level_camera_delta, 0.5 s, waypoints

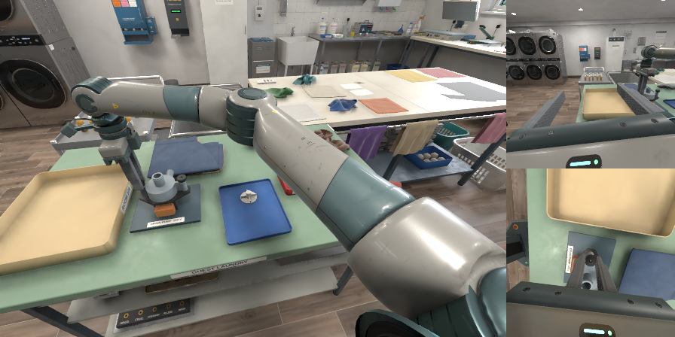R -339 429 449, 0 100 0, -24 0 97, 24. L -605 254 4, -22 7 97, 97 -13 23, 128. Base. Head -25 40. Camera 558, 0 64 77, 100 0 0

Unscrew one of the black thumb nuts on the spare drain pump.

R500499500500366500476 L500500500500500500500 B500500500
